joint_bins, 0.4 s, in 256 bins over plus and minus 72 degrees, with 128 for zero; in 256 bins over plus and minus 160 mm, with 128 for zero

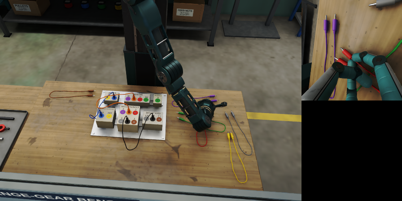R joints -53 26 31 64 -102 51, 124 343 853, -56 12 -82, 80 -17 -58, 15, tips 0 29 105, 9 5 149, -8 5 149. Torso joints 829. Base. Camera 917 158 1866, -63 -8 -77, -13 99 0

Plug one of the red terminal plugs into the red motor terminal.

129 118 155 131 120 144 1 128 128 128 128 128 128 128 128 128 128 128 128 128
